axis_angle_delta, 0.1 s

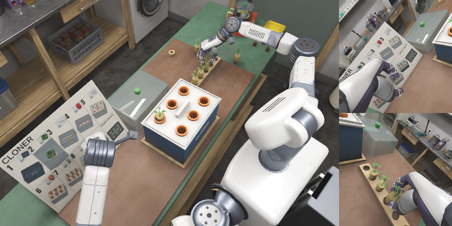R 585 -403 94, -12 13 -98, 77 64 0, 23, tips 15 26 124, 24 63 125, 6 65 125, -9 40 61, -21 39 56. L 469 289 218, -2 1 -100, -97 24 3, 28, tips 15 -25 125, 23 -69 125, 7 -68 125, -10 -40 66, -21 -39 59. Base. Camera 37 406 1022, 41 -40 -82, -71 -71 -1

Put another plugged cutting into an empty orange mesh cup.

right position: 0.0 0.0 5.6; rotation: 0.00 0.15 0.99 0.5; gripper: 0.8; thumb: 0.1 0.5 -0.1; index: 0.0 -0.3 -0.1; middle: 0.0 -0.3 -0.1; ring: -0.1 0.1 -0.2; little: 0.0 0.1 -0.1
left position: -0.1 0.0 0.0; gripper: 2.8; thumb: 0.0 0.0 0.0; index: 0.0 0.0 0.0; middle: 0.0 -0.1 0.0; ring: 0.0 0.0 0.0; little: 0.0 0.0 0.0
base: 0.0 0.0 0.0
